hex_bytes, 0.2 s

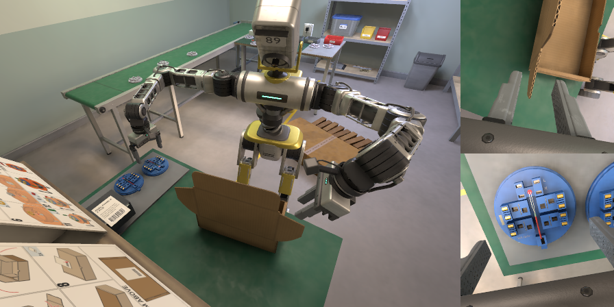R -369 636 741, -1 100 0, -54 0 -84, 110. L 161 453 319, -43 88 19, 36 -2 93, 35. Base. Camera 730, -2 66 75, 100 3 0

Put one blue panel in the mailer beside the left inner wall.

8137FD940800800800005800800800800800800AEB800800800
